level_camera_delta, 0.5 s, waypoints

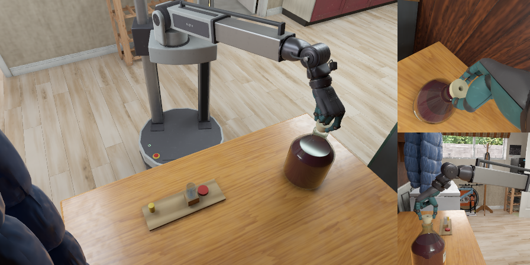R 415 642 668, 0 100 1, 48 1 -88, 41, tips 16 13 123, 24 69 123, 6 68 123, -8 28 64, -17 31 56. Camera 1694, 0 71 70, 100 1 0

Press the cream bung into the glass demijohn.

R500512500500500500485t499509498i499492498m500495499r500500499l500500501
